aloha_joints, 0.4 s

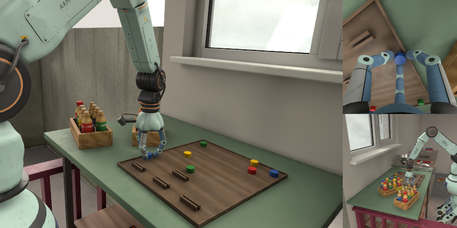R joints -14 36 107 -5 29 -7, 444 120 24, 0 -1 -100, 91 43 -1, 30, tips 0 -23 147, 20 12 147, -19 11 147. Torso joints 272. Base. Camera -105 -475 382, 71 65 -26, 68 -73 6
[-0.253, 0.630, 1.871, -0.083, 0.512, -0.116, 0.21, 0.000, -0.023, 0.147, 0.020, 0.012, 0.147, -0.019, 0.011, 0.147, 0.272, 0.000, 0.000, 0.000]

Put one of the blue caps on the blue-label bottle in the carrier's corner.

[-0.253, 0.635, 1.869, -0.083, 0.507, -0.122, 0.07, 0.000, -0.016, 0.146, 0.016, 0.009, 0.145, -0.012, 0.007, 0.145, 0.272, 0.000, 0.000, 0.000]
